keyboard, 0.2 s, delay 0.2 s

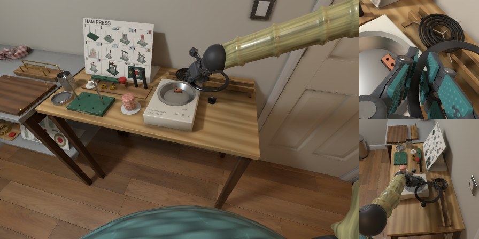R 54 424 657, -27 70 66, 93 2 37, 15. Camera 1401, 0 73 68, 100 0 0

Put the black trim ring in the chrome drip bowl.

> a38 r3 s25 q3 x15
